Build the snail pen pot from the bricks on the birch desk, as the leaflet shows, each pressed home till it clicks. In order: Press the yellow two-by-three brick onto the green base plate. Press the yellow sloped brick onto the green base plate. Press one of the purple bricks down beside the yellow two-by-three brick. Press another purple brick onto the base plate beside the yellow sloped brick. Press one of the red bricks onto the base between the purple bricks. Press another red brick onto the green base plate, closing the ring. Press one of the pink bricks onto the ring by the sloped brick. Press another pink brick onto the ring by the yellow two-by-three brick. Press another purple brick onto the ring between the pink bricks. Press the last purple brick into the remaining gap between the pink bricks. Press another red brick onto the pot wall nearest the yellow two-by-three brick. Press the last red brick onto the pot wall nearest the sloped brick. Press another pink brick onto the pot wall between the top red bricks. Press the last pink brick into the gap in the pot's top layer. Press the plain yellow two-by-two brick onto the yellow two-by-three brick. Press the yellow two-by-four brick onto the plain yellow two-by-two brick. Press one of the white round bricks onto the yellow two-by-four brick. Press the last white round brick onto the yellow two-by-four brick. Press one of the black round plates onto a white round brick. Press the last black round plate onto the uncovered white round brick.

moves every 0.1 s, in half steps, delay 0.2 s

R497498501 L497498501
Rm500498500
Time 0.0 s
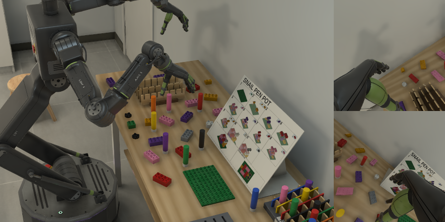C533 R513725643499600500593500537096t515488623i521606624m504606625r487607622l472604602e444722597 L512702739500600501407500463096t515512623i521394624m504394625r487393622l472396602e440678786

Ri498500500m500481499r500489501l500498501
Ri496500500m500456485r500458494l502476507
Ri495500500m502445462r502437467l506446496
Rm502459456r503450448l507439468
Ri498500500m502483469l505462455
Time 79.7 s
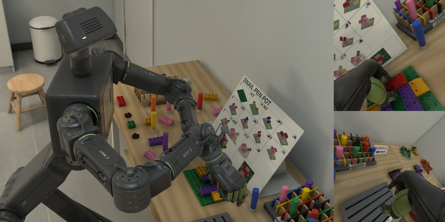C533 R552737504500600501580500441026t515518624i515575625m506544574r490540566l479539560e482687458 L553774566501600497405500469016t514476624i515434626m507455563r490457556l478458551e514722636

L499498502t501492498i501508498
L497496501t500497499i500503499
L497492501t500501500i500499500
L499486502t500503500i500497500
L502474501t500505500i500495500
L509466500t500507500i500491500m500501505r500502504l500502504
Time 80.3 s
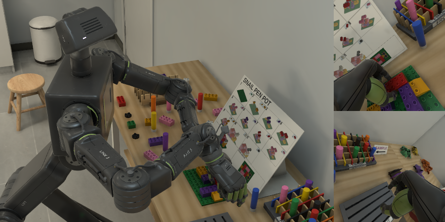C533 R552737504500600501580500441026t515518624i515575625m506544574r490540566l479539560e482687459 L553774566500600497405500469018t514477624i515433626m507455563r490457556l478458551e514722636

L532474497504500500500t500503500i500493500m500502507r500501504l500501503
L551492495506500501500m500502508r500502507l501502506
L534506498t501499500m499500506l500500503
L508514502i500501500r500500503l500500503
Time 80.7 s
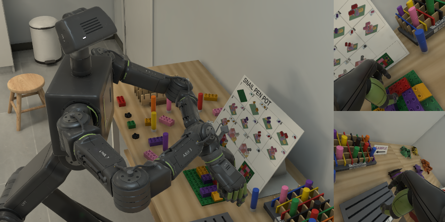C533 R552737504500600501580500441026t515518624i515575625m506544574r490540566l479539560e482687458 L556768565501600499405500469027t514483624i515425626m507456567r490459559l478459553e516719634

L496524505i500501500m500499502r500500502l500500502
L496532505r500500502
L496532505m500500501
L497538505r500500501l501500501
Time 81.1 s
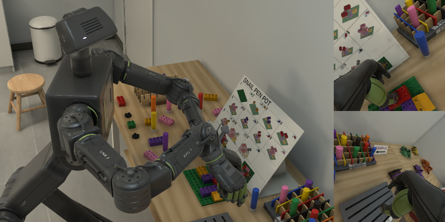C533 R552737504500600501580500441026t515518624i515575625m506544574r490540566l479539560e482687458 L561771565500600500405500469027t515482624i515424626m506457573r490459564l478460557e515720632

L497536505r500500501
L497532507l500501501
L497512505t502500502l500501501e500500500
L497492505e504488500
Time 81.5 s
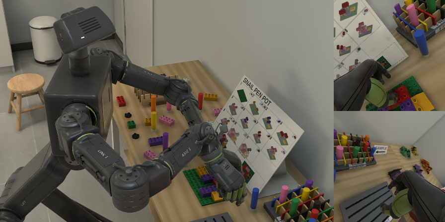C533 R551736504501600501580500441026t515518624i515575625m506544574r490540566l479539560e482687459 L561772564500600499405499470026t514482623i515425626m506457574r490459566l479460559e515721632

L498480504
L497472501
L496478500
hold
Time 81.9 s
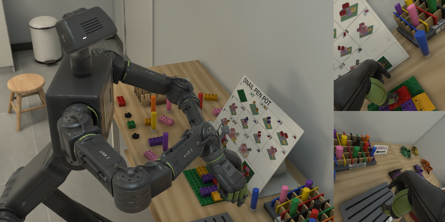C533 R552737504500600501580500441026t515518624i515575625m506544574r490540566l479539560e482687459 L561771565499600500405499469026t515482625i515425626m506457574r490460566l479461560e516719632

Lt499500499
hold
L497496503500502500500t499504500i500495500
L488480503500512500500t500506500i500494500
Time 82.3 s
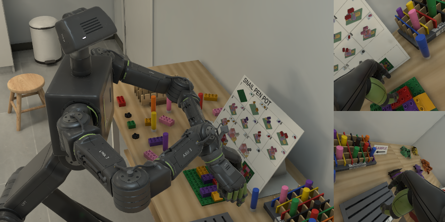C533 R552737504500600501580500441026t515518624i515575625m506544574r490540566l479539560e482687458 L561768565500600500405500469026t515482625i515425626m506457574r490460566l479461560e516718632

L478464505500526500500
L463472505500546500500
L450488508500560500500e498490567
L444496507499568502500e493492572
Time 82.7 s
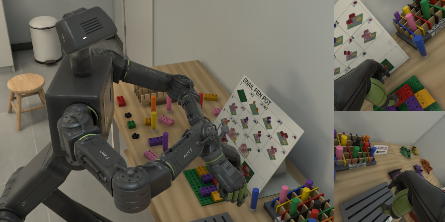C533 R552737504500600501580500441026t515518624i515575625m506544574r490540566l479539560e482687458 L558765565500600501402500479034t515487625i515419626m506457574r490460566l479461560e516717636

L444498507497570501500e491490568
L442500506497568501500
L442498506499568502500
L442498506500568500500
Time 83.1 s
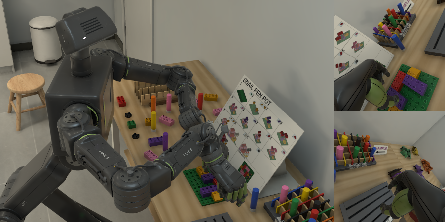C533 R552737504500600501580500441026t515518624i515575625m506544574r490540566l479539560e482687458 L547763566500600500404500528035t515488624i515419626m506457574r490460566l479461560e515715651

L444498507500568500500
L446498508499570502500e490476542
L447498506497570501500e492470536
L445498505497568501500
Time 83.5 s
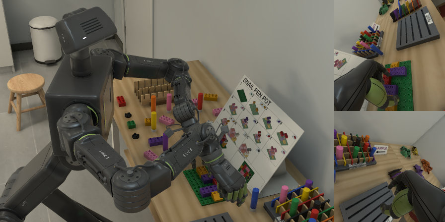C533 R552737504500600501580500441026t515518624i515575625m506544574r490540566l479539560e482687458 L535764567501600501430500572035t515488624i515419626m506457574r490460566l479461560e512712662

L444498507499566502500
L445498505499568502500
L445498505499568502500
L444498507499568502500
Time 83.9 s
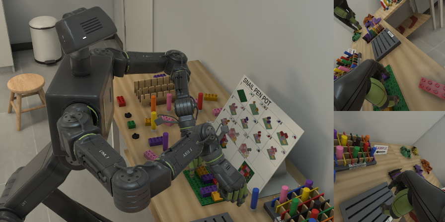C533 R552737504500600501580500441026t515518624i515575625m506544574r490540566l479539560e482687458 L523764569501600500475500597035t515488624i515419626m506457574r490460566l479461560e511707668

L444500507500568500500
L449500505502562501500
L456502504501554503500
L467508505499542502500
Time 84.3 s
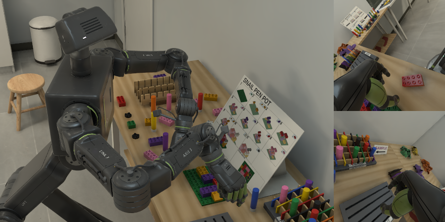C533 R552737504500600501580500441026t515518624i515575625m506544574r490540566l479539560e482687458 L511764570501600500527500596035t515488624i515419626m506457574r490460566l479461560e512706667

L476514504500530500500
L486510502500516500500
hold
hold
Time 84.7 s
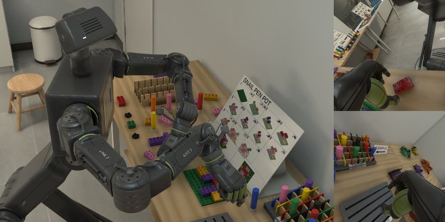C533 R552737504500600501580500441026t515518624i515575625m506544574r490540566l479539560e482687458 L503766570500600500557500582035t515488624i515419626m506457574r490460566l479461560e513709663

hold
L500524500502500501500t500493500i500505500
L503546499502502501500e500522487
L502548501i500505500e498520490
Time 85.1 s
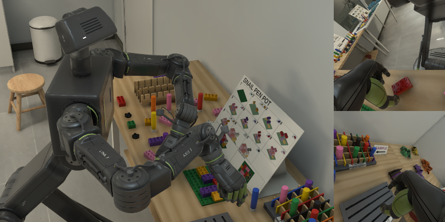C533 R552737504500600501580500441026t515518624i515575625m506544574r490540566l479539560e482687458 L503767570500600500558500581035t515488624i515419626m506457574r490460566l479461560e513709663

L501536503t500496500i500506500
L499520502t500496500i500506500
Lt500496500i500506500
L497498501t500496500i500506500
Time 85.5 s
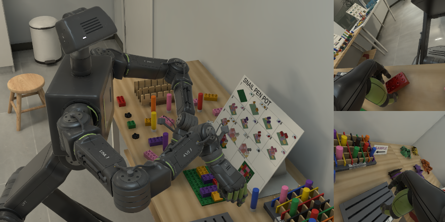C533 R552737504500600501580500441026t515518624i515575625m506544574r490540566l479539560e482687458 L503776570499600501559500581024t515480625i515426626m506457574r490460566l479461560e512713661

Lt500496500i500506500
Lt500495500i500507500
Lt500499499i500503499
Lt501494499i501507498m500500499r500500499l500500499
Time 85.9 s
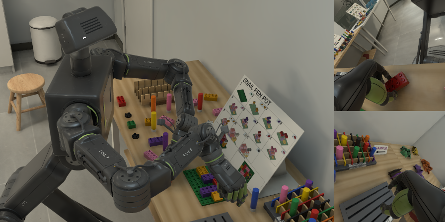C533 R552737504500600501580500441026t515518624i515575625m506544574r490540566l479539560e482687458 L503777570500600501559500581017t515476625i515432626m506457574r490460566l479461560e512714661

Lt501490498i502510497m500500497r500500497l501500497
Lt501487497i502511497
Li501511497m500500497r500500497l501499497
L501494503t501487497i501512497m500500497r500500497l501500497
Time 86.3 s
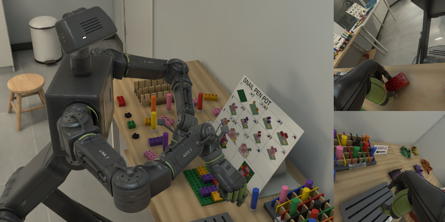C533 R552737504500600501580500441026t515518624i515575625m506544574r490540566l479539560e482687458 L503777570500600501559500581016t515476625i516434625m506457572r490460564l479461558e512714661

L514474498501508498500m500500497r500500497l500500498
L535456492502520496500t501488497m500500497r500500497l500500498
L568458481505542494500
L596470474509558491500m500500497r500499497l500499498
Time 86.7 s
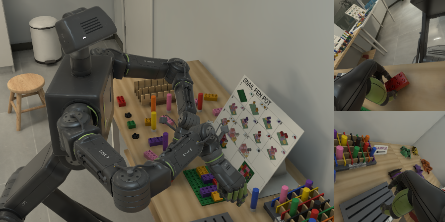C533 R552737504500600501580500441026t515518624i515575625m506544574r490540566l479539560e482687458 L506773570501600501563499578015t515475624i515434625m506457568r490460561l479461555e513713660

L600474473507560490500
L588478477504554491500m500500497l500499498e516472402
L564492485503540493500m500499498r499499498
L544504491503528495500
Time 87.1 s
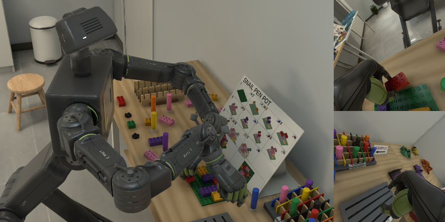C533 R552737504500600501580500441026t515518624i515575625m506544574r490540566l479539560e482687458 L526767564508600504588491547015t515475624i515433625m506456565r491459558l479460553e518708642

L521506497500514496500
L506502501m500499499r500498499l500499499
L499498502501500498500
hold
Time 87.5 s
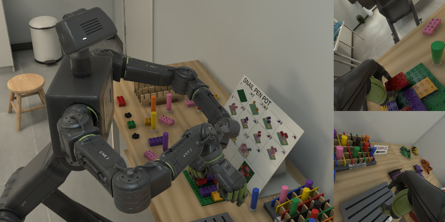C533 R552737504500600501580500441026t515518624i515575625m506544574r490540566l479539560e482688458 L535767562511599503594488531015t515475624i515433625m506456563r490458556l478459551e519706630

L499502502
L501520503504502500500
L499538502506502501500
L500532500504502502500
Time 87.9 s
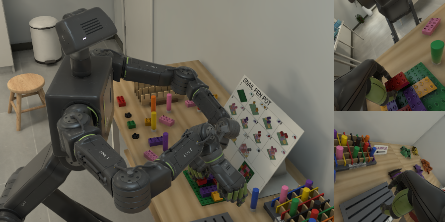C533 R552737504500600501580500441026t515518624i515575625m506544574r490540566l479539560e482688458 L535768562512599504594487531016t515475624i515433625m506455563r490457556l478458551e519706629

L502518501
L505506503
L509502504498500504500
L509500504496500514500
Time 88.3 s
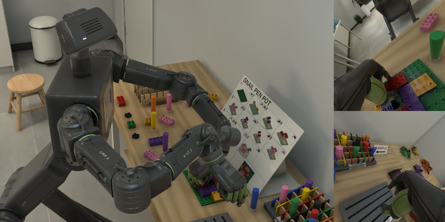C533 R552737504500600501580500441026t515518624i515575625m506544574r490540566l479539560e482688458 L535774562511599507595488529016t515475624i515434625m506455563r490457556l478458551e518709626

L505502503493500519500
L501502503496500514500
hold
hold
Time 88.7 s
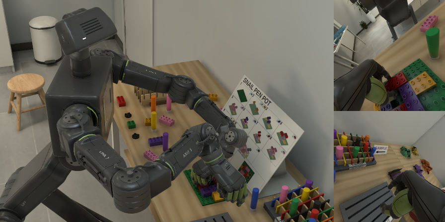C533 R552737504500600501580500441026t515518624i515575625m506544574r490540566l479539560e482688459 L537775562501600504596498529016t516475624i515433625m506455563r490457556l478458551e517711622

L497498501t500491499i501509498
L497496501t500497499i500503499
L499492502t500501500i500499500
L499486502t500503500i500497500
L495472502t500505500i500495500e505482504
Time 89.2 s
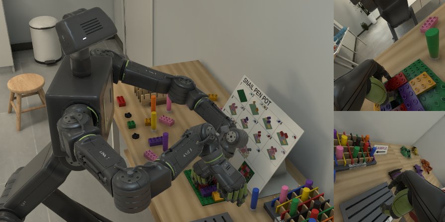C533 R552737504500600501580500441026t515518624i515575625m506544574r490540566l479539560e482688459 L537774562500600504596499529017t515476624i515433625m506455563r490457556l478458551e517711621

L485464504t500507500i500492500m500501505r500502504l500501504
L464474507496500498500t500503500i500494500m500502507l500501503
L445492510494500499500t500501500i500497500m500502507r500502507l501502506
L460506510495500502500m500500506r500501504l500500503
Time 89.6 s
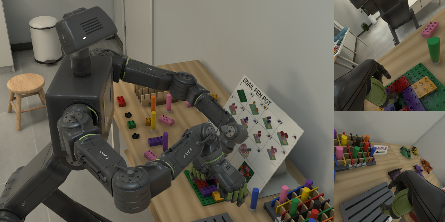C533 R552737504500600501580500441026t515518624i515575625m506544574r490540566l479539560e482687458 L535769562500600503596499529026t515482624i515426626m506456565r490458558l478459553e518708624

L488516503497500501500m500500505r500500504l500500503
L500524500r500500502l500500502
L500530500r500500502
L497532501r500500502
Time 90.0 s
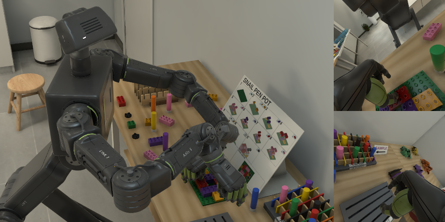C533 R552737504500600501580500441026t515518624i515575625m506544574r490540566l479539560e482687458 L529771563501600500596499529026t515482624i515424626m506457573r490459563l478460557e518711631

L497536501l501500501e496514489
L498536504t497500501r500501501
L497530505
L497512507l500501501
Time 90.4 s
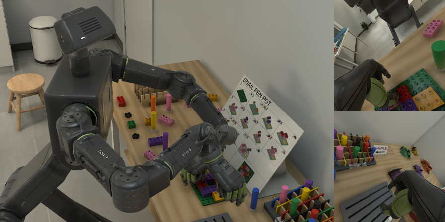C533 R551736504500600501580500441026t515518624i515575625m506544574r490540566l479539560e482687459 L529773562503600501596497529026t518482623i515424626m506457574r490459566l479460559e518711630

L498492508t495499502
L497480505
L497472503t499500500
L495480502t501500499
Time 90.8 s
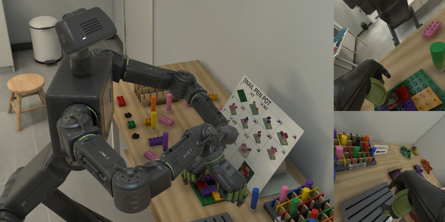C533 R552737504500600501580500441026t515518624i515575625m506544574r490540566l479539560e482688459 L529772563502600501596498529026t514482625i515424626m506457574r490460566l479461560e518711631

Lt502500499
hold
hold
L503472517500494500500t500506500i500495500
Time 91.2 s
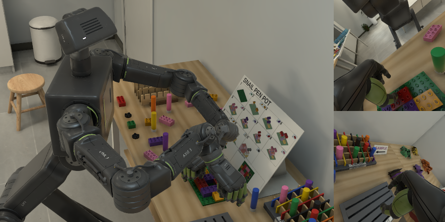C533 R552737504500600501580500441026t515518624i515575625m506544574r490540566l479539560e482688458 L528769563501600501596499529026t514481624i515424626m506457574r490460566l479461560e519710631

L507450536500488500500t500506500i500494500e503474546
L517446574500474500500e501468584
L526452607500462500500e491472615
L530456622499458502500e475478627
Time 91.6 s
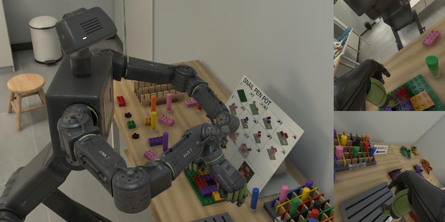C533 R552737504500600501580500441026t515518624i515575625m506544574r490540566l479539560e482687458 L530762568500600501593499536033t514486624i515420626m506457574r490460566l479461560e519707636

L532454622499456502500e465478618
L531456620500456500500e461478605
L530456617500456500500e453480597
L529458619500456500500e448480589
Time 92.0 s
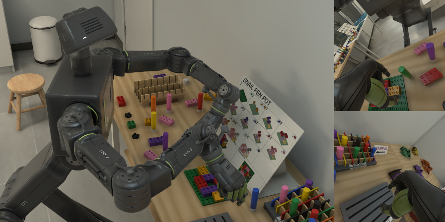C533 R552737504500600501580500441026t515518624i515575625m506544574r490540566l479539560e482687458 L537753595500600500577500564034t515487624i515419626m506457574r490460566l479461560e514701663

L530464622502456501500e447480577
L531466624502456501500e444482569
L532468622500456500500e450486556
L532468622500456500500e451488548
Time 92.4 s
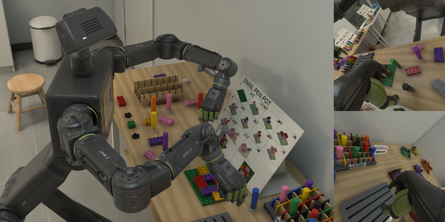C533 R552737504500600501580500441026t515518624i515575625m506544574r490540566l479539560e482688458 L544744621500600500551500586034t515487624i515419626m506457574r490460566l479461560e502697684

L530468622500456500500e455486541
L532468622500454500500
L531476620502456501500
L527508614502458501500
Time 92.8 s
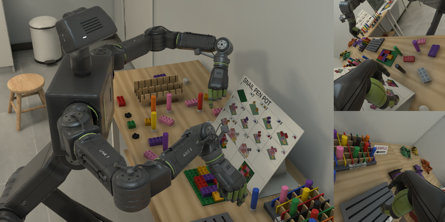C533 R552737504500600501580500441026t515518624i515575625m506544574r490540566l479539560e482687458 L552737648500600499519501598034t515487624i515419626m506457574r490460566l479461560e491693695

L526544602500462500500
L524578592501466498500
L521594580503470499500e496524500
L517592569503476499500
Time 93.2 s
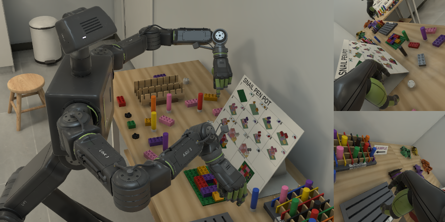C533 R552737504500600501580500441026t515518624i515575625m506544574r490540566l479539560e482687458 L558742672499600499489501599034t515487624i515419626m506457574r490460566l479461560e485695699

L514576555501480498500
L509562537501484498500
L505546522503490499500
L500524509
